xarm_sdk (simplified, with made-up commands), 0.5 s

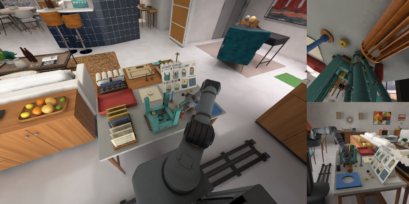R 528 -310 27, 25 52 -81, -35 -73 -58, 41. Base. Camera 14 139 852, 62 -25 -74, -37 -93 0
arm.set_servo_cartesian([527.8, -310.2, 27.2, -144.4, -0.1, -25.8])
arm.set_gripper_position(271)
base.move(0.0, 0.0, 0.0)

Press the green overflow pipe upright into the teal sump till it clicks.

arm.set_servo_cartesian([527.7, -310.5, 23.3, -145.0, -0.2, -25.8])
arm.set_gripper_position(138)
